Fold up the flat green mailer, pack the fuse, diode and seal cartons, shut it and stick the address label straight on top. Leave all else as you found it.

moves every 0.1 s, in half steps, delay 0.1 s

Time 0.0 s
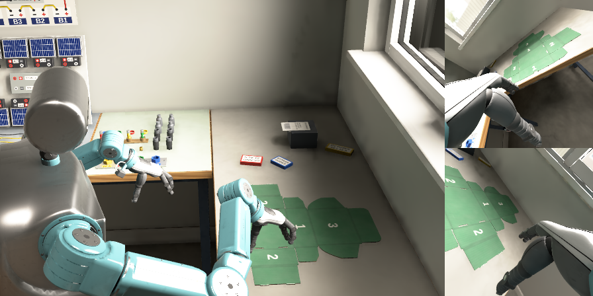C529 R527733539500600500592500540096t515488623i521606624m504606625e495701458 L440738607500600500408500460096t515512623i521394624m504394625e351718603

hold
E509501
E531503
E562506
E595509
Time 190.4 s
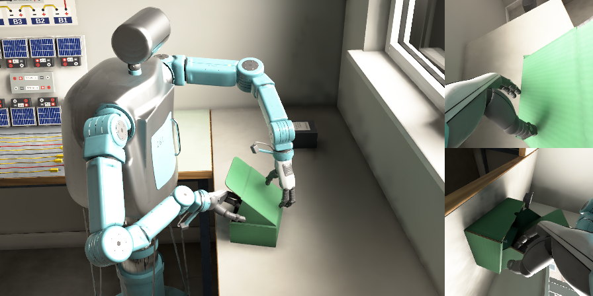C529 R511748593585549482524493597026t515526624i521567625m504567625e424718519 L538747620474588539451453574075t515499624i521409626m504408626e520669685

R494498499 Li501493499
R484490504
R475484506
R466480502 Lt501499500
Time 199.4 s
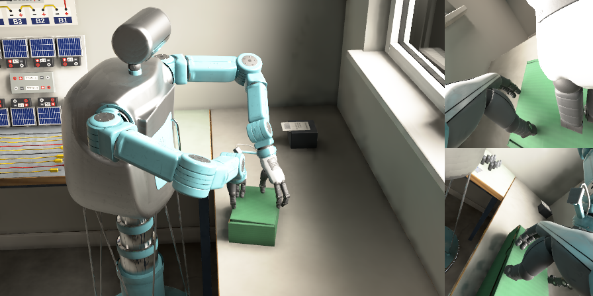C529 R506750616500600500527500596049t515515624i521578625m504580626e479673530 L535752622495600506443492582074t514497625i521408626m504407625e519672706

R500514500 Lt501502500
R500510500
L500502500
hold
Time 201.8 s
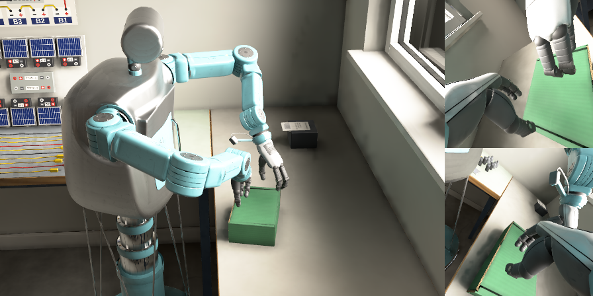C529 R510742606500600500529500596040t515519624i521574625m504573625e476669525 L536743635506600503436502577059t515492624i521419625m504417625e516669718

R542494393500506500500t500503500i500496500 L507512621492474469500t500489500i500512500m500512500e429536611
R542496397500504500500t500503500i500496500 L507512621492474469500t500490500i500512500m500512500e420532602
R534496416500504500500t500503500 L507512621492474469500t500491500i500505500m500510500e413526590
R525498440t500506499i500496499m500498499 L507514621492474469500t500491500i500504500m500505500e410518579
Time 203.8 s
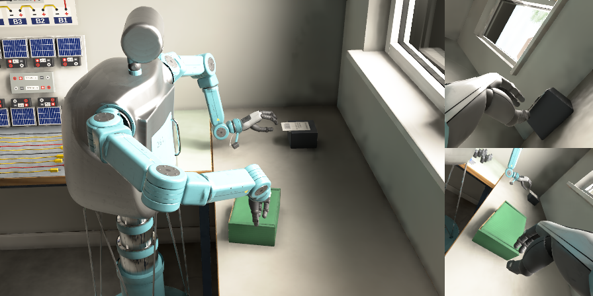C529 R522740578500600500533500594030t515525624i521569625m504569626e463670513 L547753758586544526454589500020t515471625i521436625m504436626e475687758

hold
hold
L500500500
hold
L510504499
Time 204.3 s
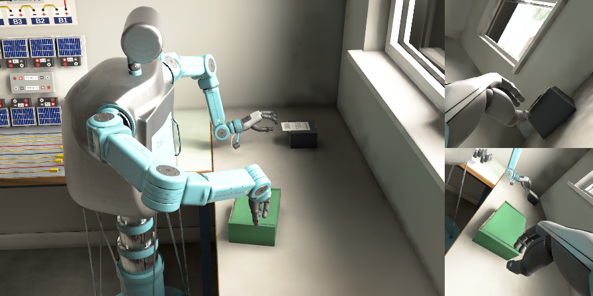C529 R522740578500600500533500594030t515525624i521569625m504569626e463670513 L547754758586544527455589499020t515471625i521436625m504436626e476688757

L528508498
L540510499
L538506501
L532502500
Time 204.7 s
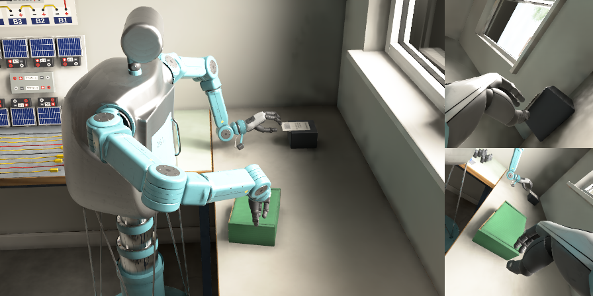C529 R522740578500600500533500594030t515525624i521569625m504569626e463670513 L552755758586544527455589499020t515471625i521436625m504436626e478690755

L528500500
L522500500
hold
L502500500
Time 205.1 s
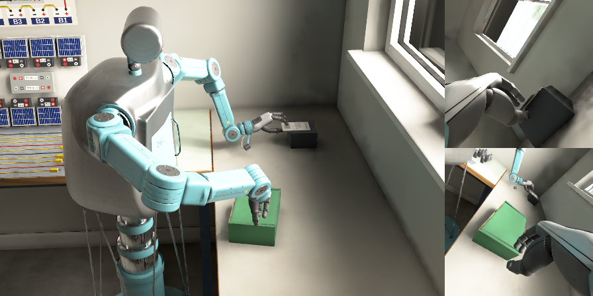C529 R522740578500600500533500594030t515525624i521569625m504569626e463670513 L558755758586544527455589499020t515471625i521436625m504436626e480691754

Lt500496500i500502500m500503500
Lt500494500i500504500m500506500
Li500504500
Lt500495500i500504500m500506500
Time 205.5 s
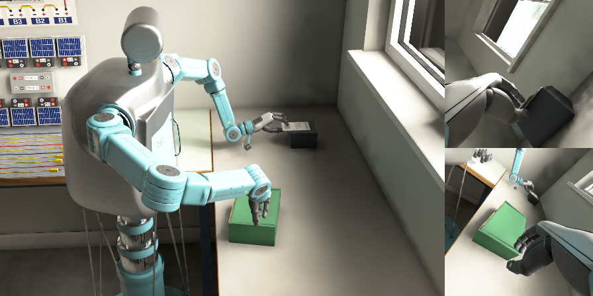C529 R522740578500600500533500594030t515525624i521569625m504569626e463670513 L559755758586544527455589499016t515468625i521437625m504438626e480691753

Lt500495500i500504500m500506500
Lt500495500i500504500m500506500
Lt500495500i500505500m500506500
Lt500495500i500505500
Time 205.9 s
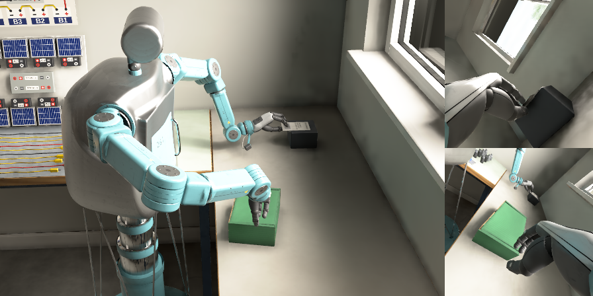C529 R522740578500600500533500594030t515525624i521569625m504569626e463670513 L559755758586544527455589499004t515462625i521442625m504445626e480691753

Lt500500499i500505500m500501499
Lt500495498i500502499m500503498
Lt501489496i499505497m500505497
Lt502483494i499508496m501507497
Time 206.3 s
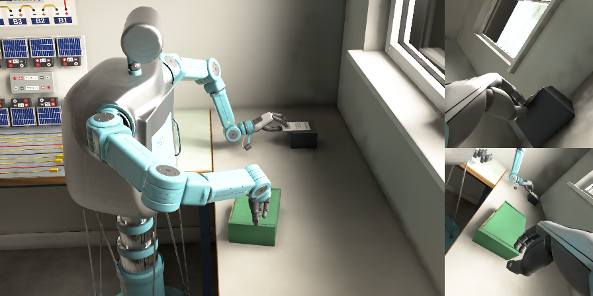C529 R522740578500600500533500594030t515525624i521569625m504569626e463670513 L559755758586544527455589499000t515461624i521445626m504447626e480691754

Lt502483494i499509496
Lm501508496
hold
Lt501486495m500509496
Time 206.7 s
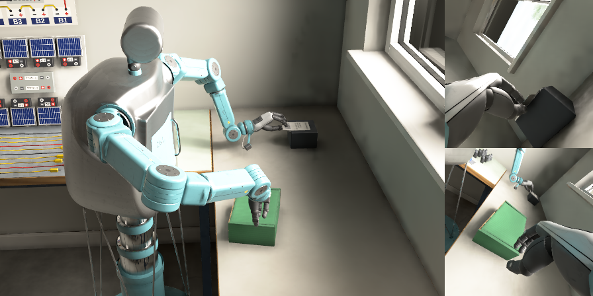C529 R522740578500600500533500594030t515525624i521569625m504569626e463670513 L559755758586543527455589499000t515458624i521445625m504447626e480691754

hold
L498502500
L486492499
L472476500
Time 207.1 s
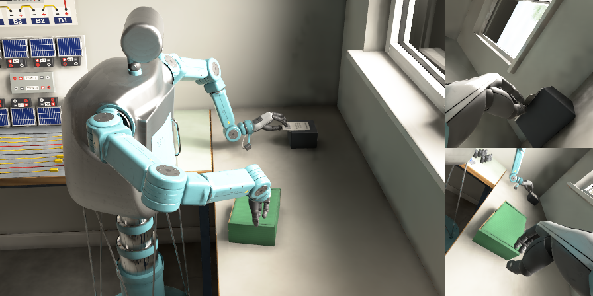C529 R522740578500600500533500594030t515525624i521569625m504569626e463670513 L559755758586543527455589499000t515458624i521446625m504447626e480691754

L460454499
L460436499
L466426499
L468422494
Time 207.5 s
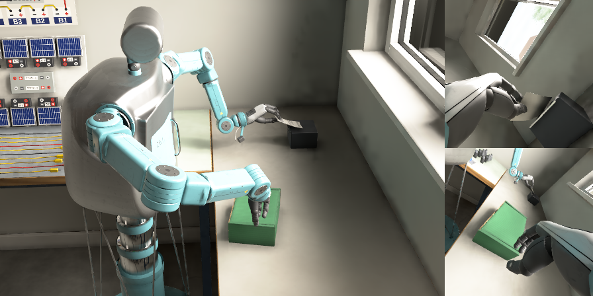C529 R522740578500600500533500594030t515525624i521569625m504569626e463670513 L551744758585544527454589499000t515457624i521446625m504449626e473683760

L467438461500502500500
L470460424500504500500
L476480398500504498500
L478492388500504498500
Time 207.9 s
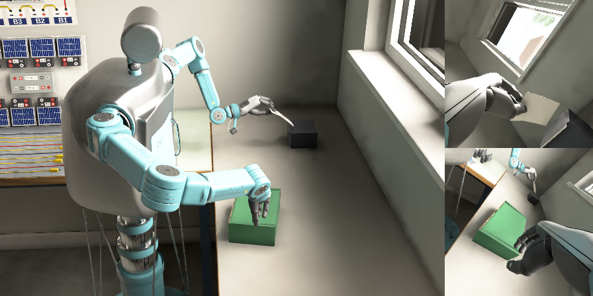C529 R522740578500600500533500594030t515525624i521569625m504569626e463670513 L544732747586544526454589500000t515457624i521446625m504449626e465673764

L478498386500506500500
L478498386500506500500e544538477
L478496386e554542470
L480496386500504500500
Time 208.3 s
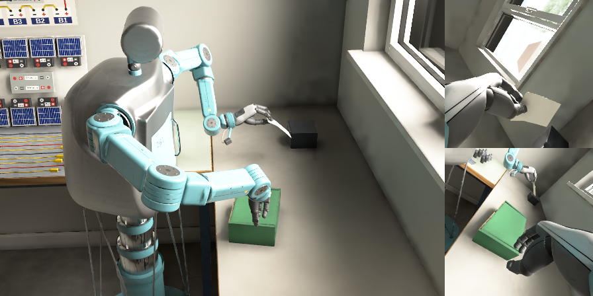C529 R522740578500600500533500594030t515525624i521569625m504569626e463670513 L539731722587544523455589501000t515457624i521446625m504449626e471680761

L479496384500506500500
L479496384500506500500e534572454
L478496386500506500500e514584453
L478498386e502594448
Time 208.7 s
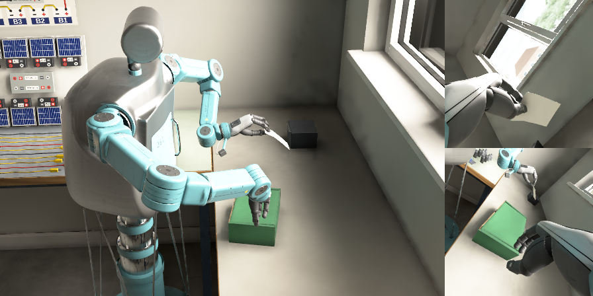C529 R522740578500600500533500594030t515525624i521569625m504569626e463670513 L535730697587544521454589503000t515457624i521446625m504449626e482692752

L478496386500506500500e495596435
L478496386e481598430
L478496386500506498500e470598422
L479496384500506498500e456596412
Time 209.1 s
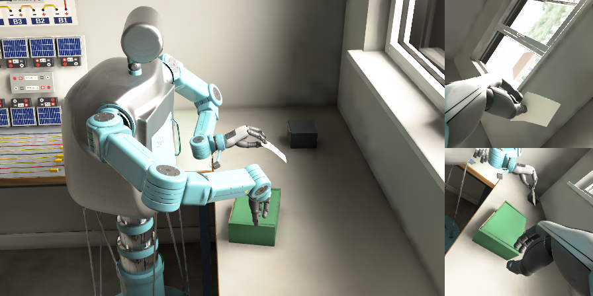C529 R522740578500600500533500594030t515525624i521569625m504569626e463670513 L530730672588544518454589504000t515457624i521446625m504449626e481713738

L478496386500506500500e463582405
L478496386500506500500e471566400
L479496384e476552396
L478496386500506500500
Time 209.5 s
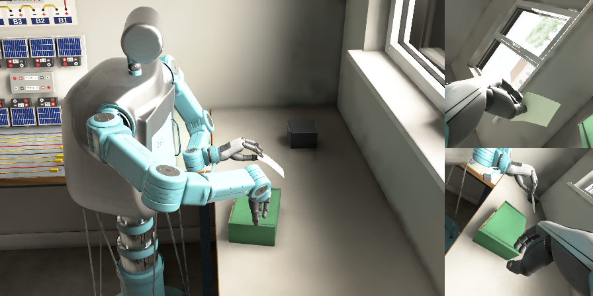C529 R522740578500600500533500594030t515525624i521569625m504569626e463671513 L526729650588544516455589506000t515457624i521446625m504449626e473731718

L478496386500506500500
L478496388500506500500t500487495i499509497
L483496406e498504414
L487496429498504500500
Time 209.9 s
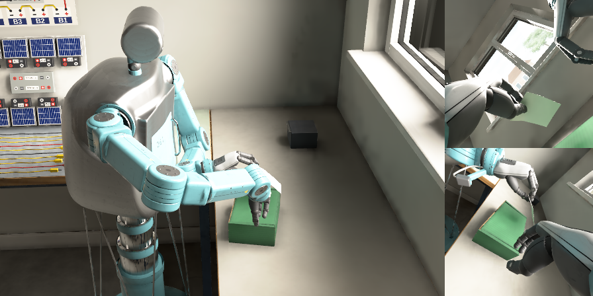C529 R522740578500600500533500594030t515525624i521569625m504569626e463670513 L521728623589544513455589507000t515457624i520446625m504449626e470738694

L493498461
hold
hold
hold
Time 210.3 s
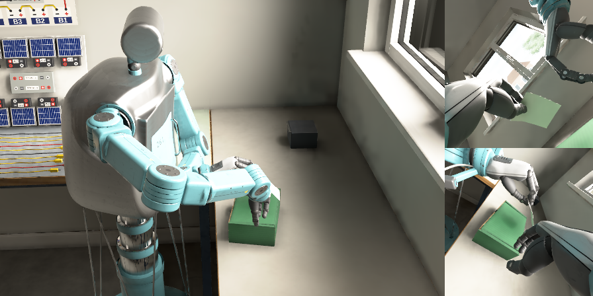C529 R522740578500600500533500594030t515525624i521569625m504569626e463670513 L520727616589544511455589507000t515458624i520446625m504449626e469737685

hold
L490516501510506499500
L482530503520510498500
L480536504522512496500
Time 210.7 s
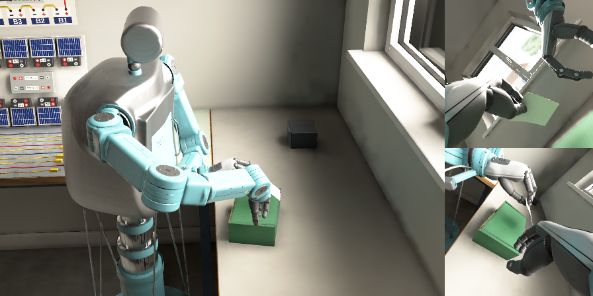C529 R522740578500600500533500594030t515525624i521569625m504569626e463670513 L519730616590543511456589513000t515458624i520446625m504449626e469737686

L482534505520510496500
L488522503512506499500
hold
hold
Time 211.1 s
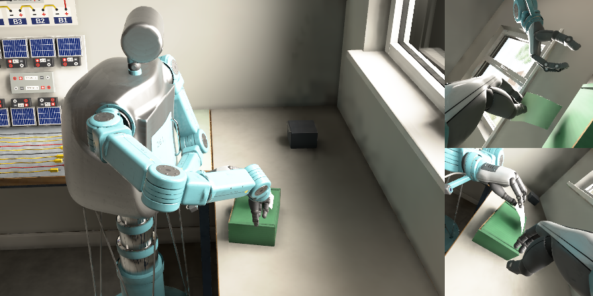C529 R522740578500600500533500594030t515525624i521569625m504569626e463670513 L515735617591540510459587526000t515458624i520446625m504449626e469738691

L500500500500500500500t499487495i500509496m501506497
L498502500
L492516501
L486530503
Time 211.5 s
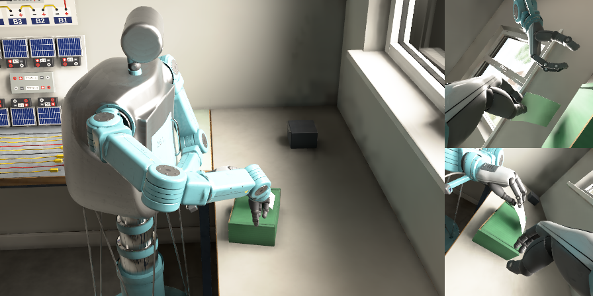C529 R522740578500600500533500594030t515525624i521569625m504569626e463670513 L515736617591540510459587526000t515458624i521447625m504449626e468738692

L482540503
L482542503
L484538503e492504497
L486534501
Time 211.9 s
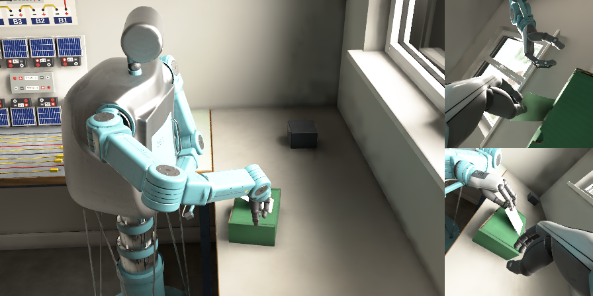C529 R522740578500600500533500594030t515525624i521569625m504569626e463670513 L512743617591540510459587526000t515458624i521447625m504449626e465739692

L490530501
L492524501
L496514502
hold
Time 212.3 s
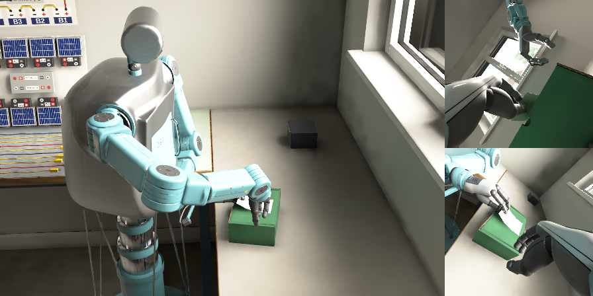C529 R522740578500600500533500594030t515525624i521569625m504569626e463670513 L509750618591540510459588526000t515458624i521447625m504449626e464740691

L500502500
hold
R500500504
R506502523500498500500 L500500498500498500500
